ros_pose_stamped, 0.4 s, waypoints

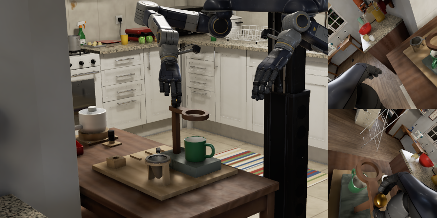R 500 2 1096, 0 0 -100, 60 80 0, 39, tips 15 20 124, 24 73 125, 6 74 125, -10 40 66, -21 39 59. L 409 343 1160, 0 0 -100, -100 0 0, 96, tips 15 12 123, 21 -106 124, 4 -106 125, -13 -107 122, -28 -104 102. Base. Camera 1707 1436 1525, -61 -76 -24, -77 63 -3
right_pose: {position: {x: 0.5000, y: 0.0020, z: 1.0957}, orientation: {x: -0.315, y: -0.949, z: 0.001, w: 0.001}}
right_gripper: {position: 0.0389}
right_thumb: {thumb_x: 0.0149, thumb_y: 0.0197, thumb_z: 0.1240}
right_index: {index_x: 0.0240, index_y: 0.0733, index_z: 0.1250}
right_middle: {middle_x: 0.0063, middle_y: 0.0740, middle_z: 0.1251}
right_ring: {ring_x: -0.0095, ring_y: 0.0401, ring_z: 0.0660}
right_little: {little_x: -0.0210, little_y: 0.0395, little_z: 0.0591}
left_pose: {position: {x: 0.4090, y: 0.3428, z: 1.1602}, orientation: {x: 0.707, y: -0.707, z: -0.001, w: 0.001}}
left_gripper: {position: 0.0960}
left_thumb: {thumb_x: 0.0151, thumb_y: 0.0120, thumb_z: 0.1231}
left_index: {index_x: 0.0211, index_y: -0.1057, index_z: 0.1242}
left_middle: {middle_x: 0.0040, middle_y: -0.1062, middle_z: 0.1253}
left_ring: {ring_x: -0.0125, ring_y: -0.1069, ring_z: 0.1215}
left_little: {little_x: -0.0281, little_y: -0.1044, little_z: 0.1022}
base: {forward: 0.0000, left: 0.0000, turn_left: 0.000}

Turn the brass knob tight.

right_pose: {position: {x: 0.5003, y: 0.0022, z: 1.0958}, orientation: {x: -0.016, y: -1.000, z: 0.001, w: -0.001}}
right_gripper: {position: 0.0385}
right_thumb: {thumb_x: 0.0150, thumb_y: 0.0196, thumb_z: 0.1240}
right_index: {index_x: 0.0240, index_y: 0.0734, index_z: 0.1250}
right_middle: {middle_x: 0.0063, middle_y: 0.0740, middle_z: 0.1250}
right_ring: {ring_x: -0.0095, ring_y: 0.0400, ring_z: 0.0661}
right_little: {little_x: -0.0217, little_y: 0.0395, little_z: 0.0586}
left_pose: {position: {x: 0.4091, y: 0.3423, z: 1.1603}, orientation: {x: 0.707, y: -0.707, z: -0.001, w: 0.001}}
base: {forward: 0.0001, left: -0.0001, turn_left: 0.000}
